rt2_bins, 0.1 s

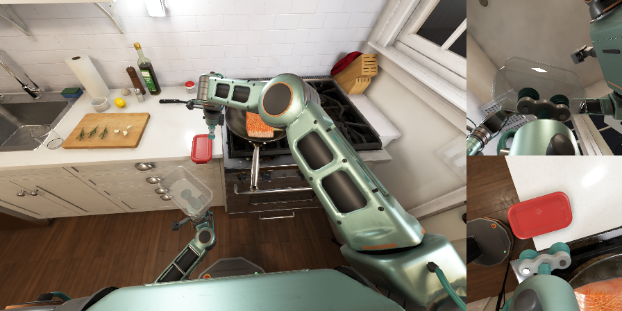R 658 49 1031, 9 12 -99, 100 -3 9, 40. L 344 106 1066, 0 0 100, -71 -71 0, 0. Camera 125 -5 1552, 61 -5 -79, -7 -100 0

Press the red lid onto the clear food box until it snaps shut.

0 125 137 116 131 130 130 0 128 128 128 128 128 128 255
